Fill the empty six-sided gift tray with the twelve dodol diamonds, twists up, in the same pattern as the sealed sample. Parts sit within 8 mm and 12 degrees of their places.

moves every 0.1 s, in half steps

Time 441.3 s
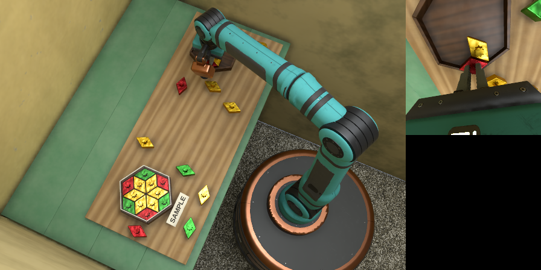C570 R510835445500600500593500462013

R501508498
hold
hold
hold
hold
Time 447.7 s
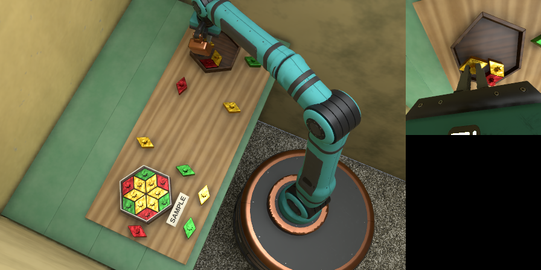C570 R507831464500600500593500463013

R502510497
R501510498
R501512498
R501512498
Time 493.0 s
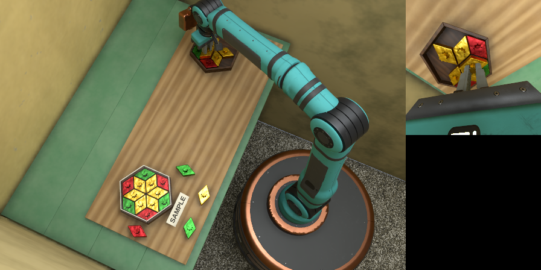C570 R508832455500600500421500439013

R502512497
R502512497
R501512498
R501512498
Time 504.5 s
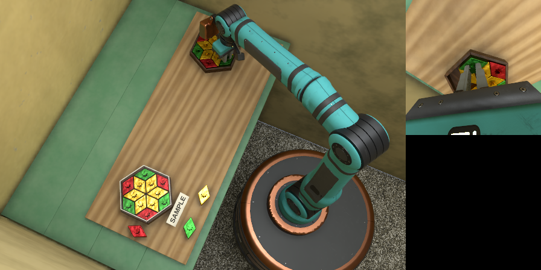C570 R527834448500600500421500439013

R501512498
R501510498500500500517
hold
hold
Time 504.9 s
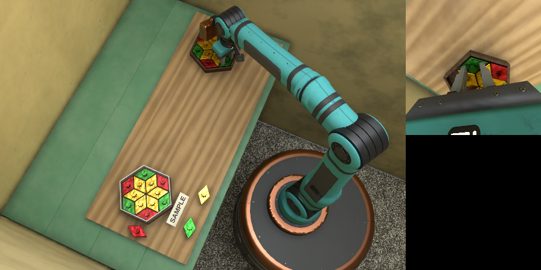C570 R527836448500600500421500439030

hold
R500498496
hold
hold
R501498498
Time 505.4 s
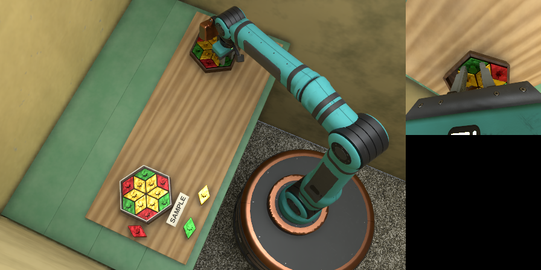C570 R527837448500600500421500439030

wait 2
R501478498
R498460492
R489442472500504500500
R477438446500510500500
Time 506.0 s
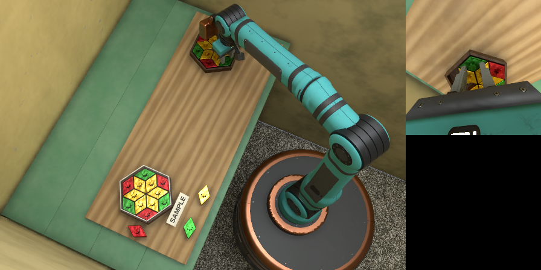C570 R526832447500600500421500439030

R461450415500516500500
R450470390500522500500
R442486373500524500500
R441494367500526500500
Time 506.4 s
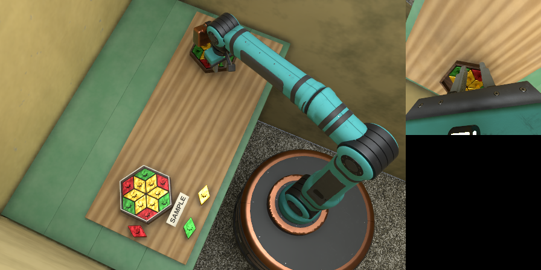C570 R519826431500600500415500448030

R439496366500526500500
R439498366499526502500
R439498366499526502500
R439498366499526502500
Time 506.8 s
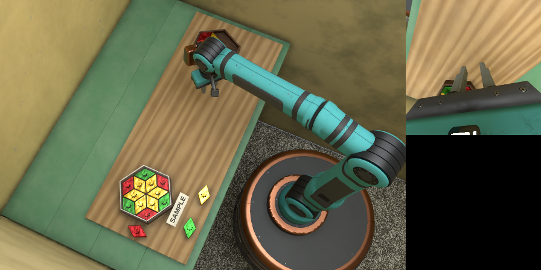C570 R510826413500600501409501459030

R439500366499526502500
R439500366499526502500
R439498366499526502500
R439498366497526501500
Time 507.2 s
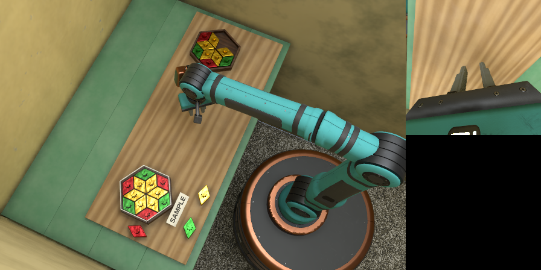C570 R499826391500600501404500473030

R439498366497526501500
R439498366497524501500
R439498366499524502500
R439498366499526502500
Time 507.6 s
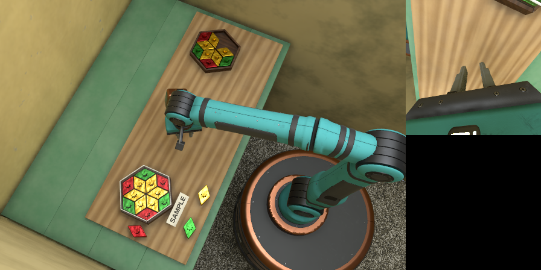C570 R488826367500600501401500489030

R437498365499526502500
R436498367497526501500
R438500368497526501500
R438498368497526501500
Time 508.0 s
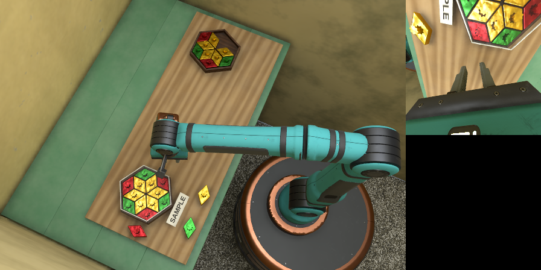C570 R479826348500600501400500502030

R439500366499526502500
R439498366499526502500
R439498366497526501500
R439498366497526501500
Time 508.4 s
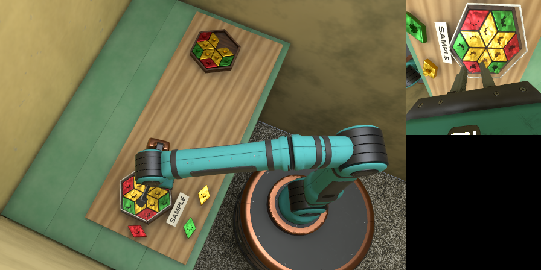C570 R469826326500600501401500517030

R438500368497526501500
R440502369499526502500
R443506378498524499500
R450508394498520499500
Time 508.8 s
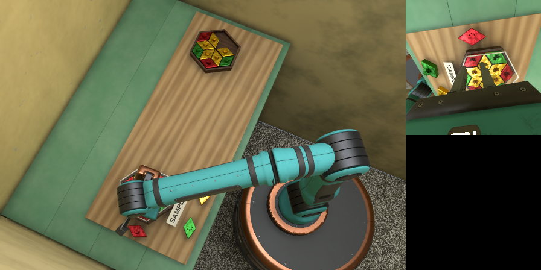C570 R457826302500600501406500533030

R462514420497516501500
R475520445499510502500
R488518469499506502500
R494512487
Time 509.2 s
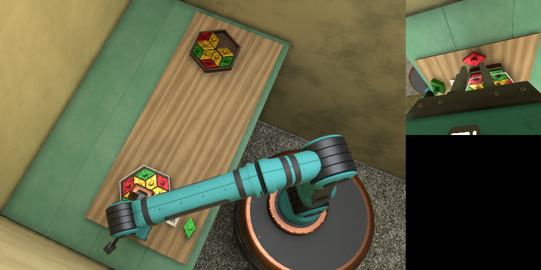C570 R452829291500600501408500540030

R499506497
hold
hold
hold
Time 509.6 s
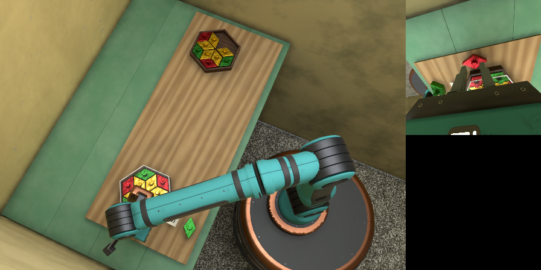C570 R451830290500600500408500540030

hold
hold
hold
R502498504
R504498505
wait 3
R502506504500504500500
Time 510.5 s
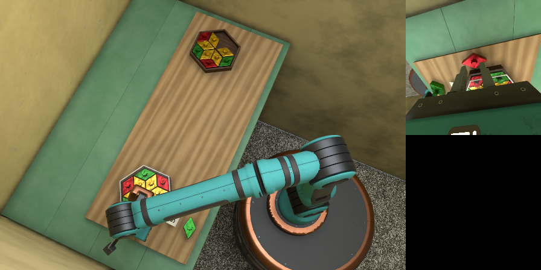C570 R452831291500600500408500540030

R502518508500506500500
R502530508500510500500
R503536507500510500500
R502532504500510500500
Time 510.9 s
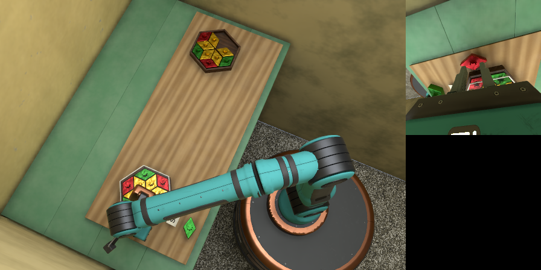C570 R451834292500600500410500544030

R503526502
hold
hold
hold
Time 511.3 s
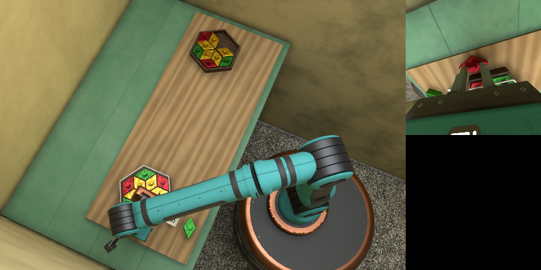C570 R452838292500600500412500547030

R502498501500500500481
hold
hold
hold
hold
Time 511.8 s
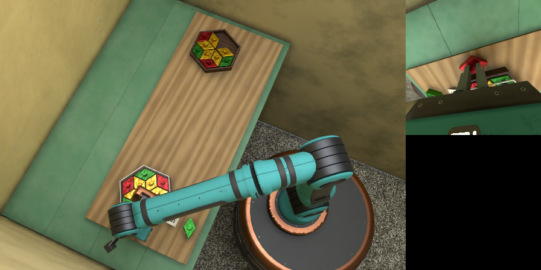C570 R452838292500600500412500547013

R502498501499500502497
hold
hold
hold
R502478501
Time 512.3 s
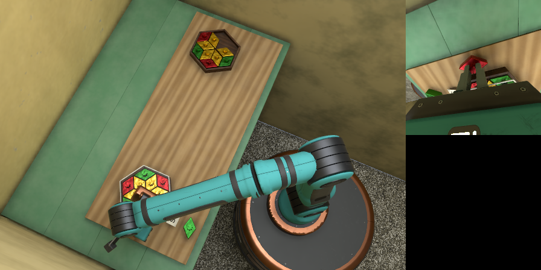C570 R451838292500600500412500547013

R503456502
R505426503
R509408512500496500500
R521412539500486500500
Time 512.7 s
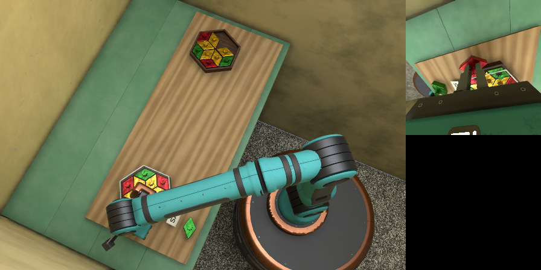C570 R452827293500600500411500546013

R534426570500474500500
R549454600500464500500
R559474618500458500500
R563490628500454500500
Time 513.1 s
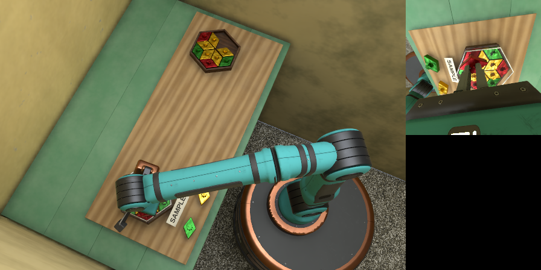C570 R459820309500600499404500527013

R565494631500452500500
R566496634502450501500
R566498634502450501500
R567498635503450499500
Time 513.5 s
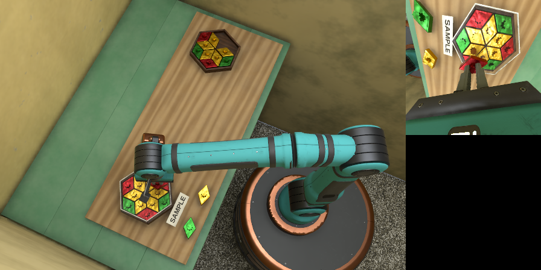C570 R470820331500600499400500499013

R566498634503452499500
R566498634503452499500
R566498634502452501500
R566498634502450501500
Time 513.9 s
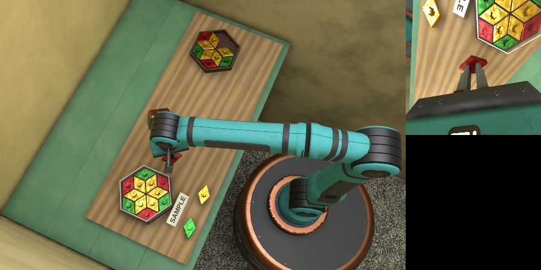C570 R479820350500600499403500475013

R566498637502450501500
R564498636503450499500
R564498636503452499500
R566500634501452498500
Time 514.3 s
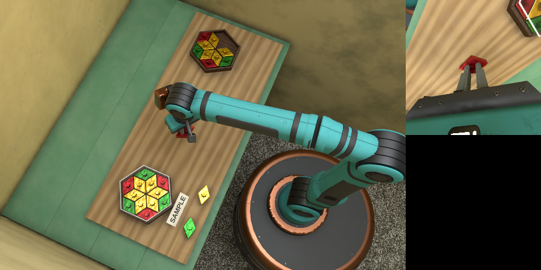C570 R491820374500600499416499446013

R566498634501450498500
R566498634503450499500
R566498634502450501500
R566498634502452501500
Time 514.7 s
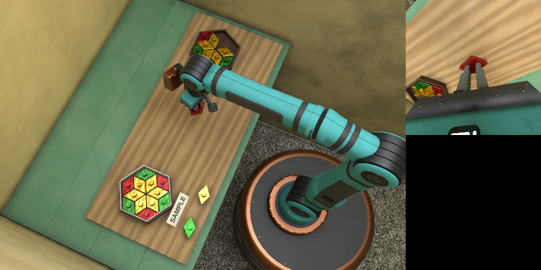C570 R501820396500600499434499425013

R566498634501452498500
R566498634503450499500
R564500636503450499500
R564500636503450499500
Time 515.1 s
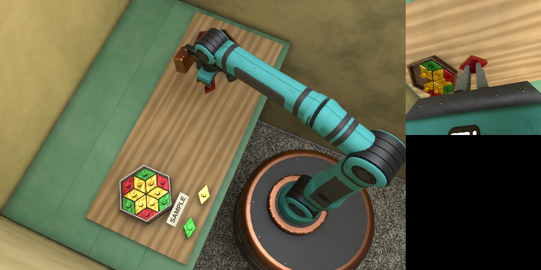C570 R512820418499600499458499409013

R564498636501452498500
R566498634501452498500
R566498634501450498500
R564500633503450499500
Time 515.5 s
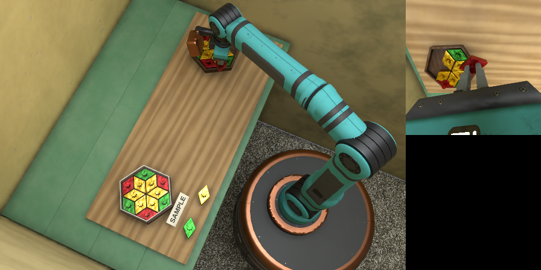C570 R522820440500600499484499401013

R562506632503452499500
R558518623503456499500
R552532607501462498500
R537542574501472498500
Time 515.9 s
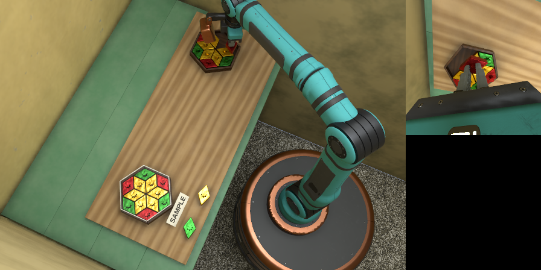C570 R531823460500600500509500400013

R522546544501482498500
R510538518
R504526505
R500514500
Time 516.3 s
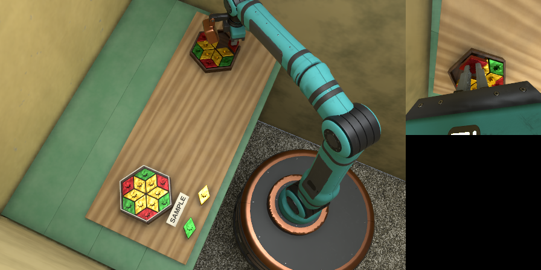C570 R533829464500600500514500401013

R501506498
hold
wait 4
R500496496
R499496494
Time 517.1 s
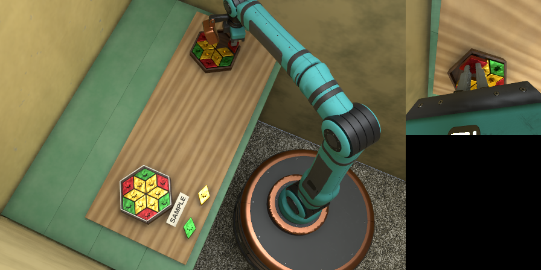C570 R533830464500600500514500401013

hold
hold
hold
R499498497
R500502496
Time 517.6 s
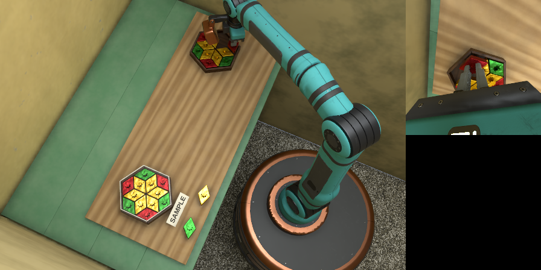C570 R533830463500600500514500401013

R500506496
R502510497
R501510498
R501510498
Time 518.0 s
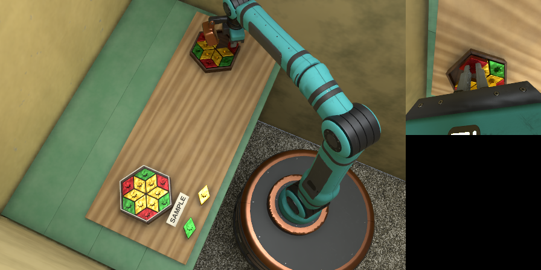C570 R533832463500600500514500401013

R501510498
R502510497
R502510497
R501508498
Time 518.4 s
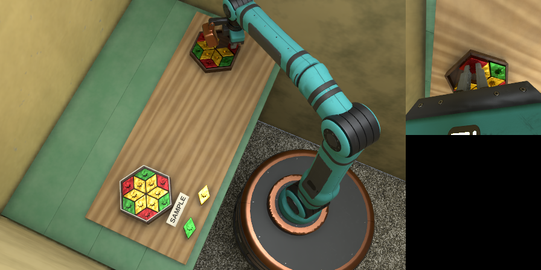C570 R533834463500600500514500401013

R499508497
R499508497
R499510497500500500517
R501506498
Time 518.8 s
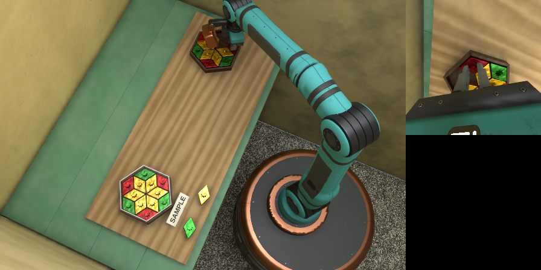C570 R533836463500600500514500401029

hold
hold
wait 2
R500478496
R499460490
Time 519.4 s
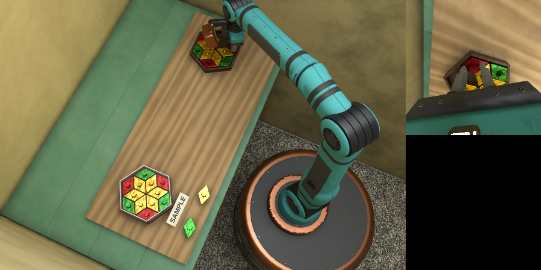C570 R533836463501600500514500401030

R496446465502504501500
R489446434502506501500
R483460398500510500500
R479478374500512500500
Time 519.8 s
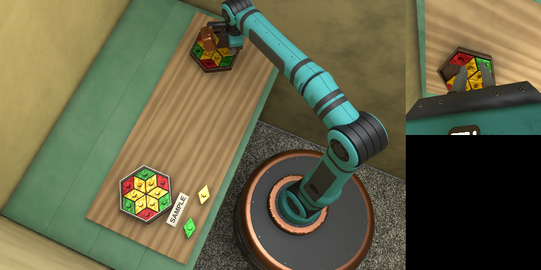C570 R531828452500600500511500401030

R475490360499512502500
R475496353499512502500
R475496353499512502500
R473498352500514500500
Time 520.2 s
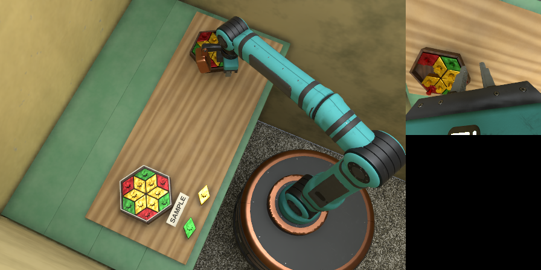C570 R526827429500600501504501400030

R473498352500514500500
R473498352497514501500
R475498353497514501500
R475498353497514501500
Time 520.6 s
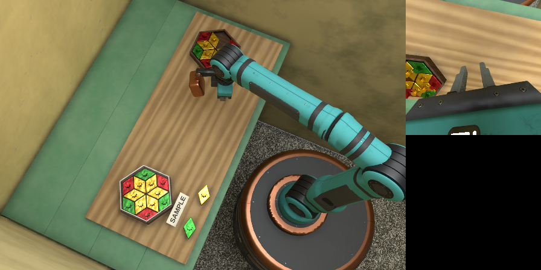C570 R522827405501600501495501400030

R475498353499514502500
R475498353499512502500
R475498353499512502500
R475500353497512501500
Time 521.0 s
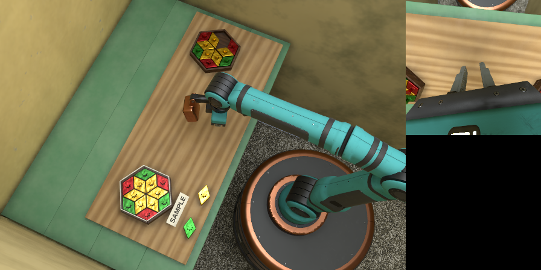C570 R517827381500600501488501401030

R473498352497514501500
R473498352497514501500
R473498352499514502500
R475498353499514502500
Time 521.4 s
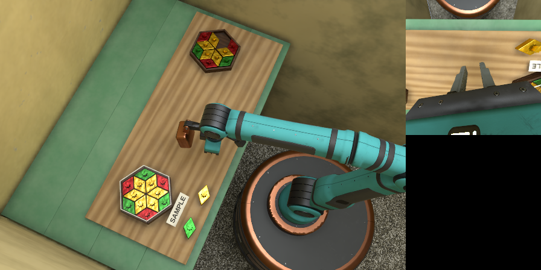C570 R513827357500600501481501402030

R475498353497514501500
R475500353497512501500
R475502360497512501500
R477504373497512501500
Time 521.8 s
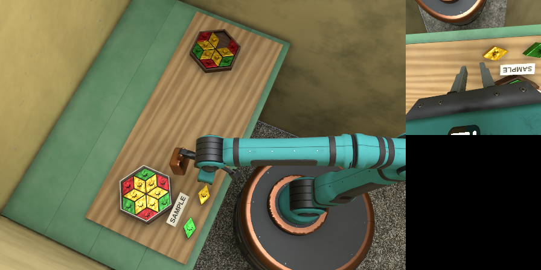C570 R509828334500600501474501404030

R483508398497510501500
R488510424
R492510455497504501500
R495508478
